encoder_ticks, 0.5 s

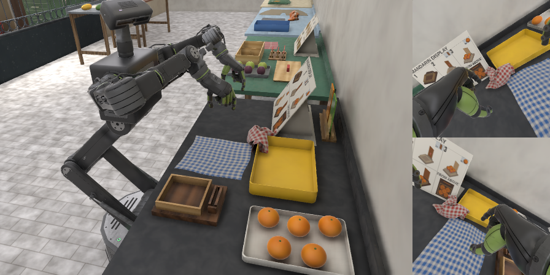R joints 115 46 -92 121 -101 78 -98, 450 -106 227, 1 18 -98, 100 -1 1, 45, tips 15 6 124, 15 88 126, 7 43 74, -10 40 66, -21 39 60. L joints 107 45 -84 121 76 -83 81, 449 104 220, 0 -16 -99, -100 0 0, 44, tips 15 -6 124, 15 -88 126, 7 -44 75, -10 -40 66, -21 -39 60. Torso joints 326. Base. Camera 688 -1124 711, -25 83 -51, 96 27 -2
3359,2568,1004,3424,895,2931,938,45,15,6,124,15,88,126,7,43,74,-10,40,66,-21,39,60,3269,2559,1097,3427,2908,1099,2973,44,15,-6,124,15,-88,126,7,-44,75,-10,-40,66,-21,-39,60,326,0,0,2048

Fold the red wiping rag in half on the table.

3359,2568,1004,3424,895,2931,937,45,15,6,124,15,88,126,7,44,74,-10,40,66,-21,39,59,3185,2547,1057,3369,2815,1170,2948,31,15,-16,124,15,-78,126,7,-44,75,-10,-41,66,-21,-39,60,326,0,0,2048
